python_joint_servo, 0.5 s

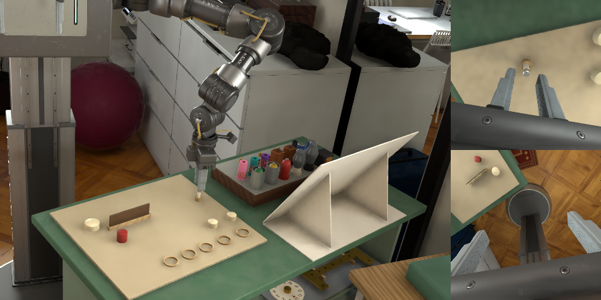R joints 130 11 -86 112 -84 41 -165, 383 -53 509, 0 0 -100, 0 -100 0, 110. L joints 81 58 -120 114 -57 -19 47, 382 392 66, 0 0 -100, 100 -9 0, 30. Torso joints 894. Base. Camera 1734 -133 925, -82 36 -46, 34 93 12
right.servo_j([2.271, 0.187, -1.500, 1.962, -1.464, 0.710, -2.872])
right.gripper.move(0.110)
left.servo_j([1.413, 1.004, -2.088, 1.981, -0.994, -0.324, 0.818])
left.gripper.move(0.030)
torso.move(0.894)
base.move(0.000, 0.000, 0.000)

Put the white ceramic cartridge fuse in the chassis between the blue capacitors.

right.servo_j([2.271, 0.187, -1.499, 1.963, -1.463, 0.710, -2.871])
left.servo_j([1.363, 0.988, -2.088, 1.932, -0.948, -0.338, 0.781])
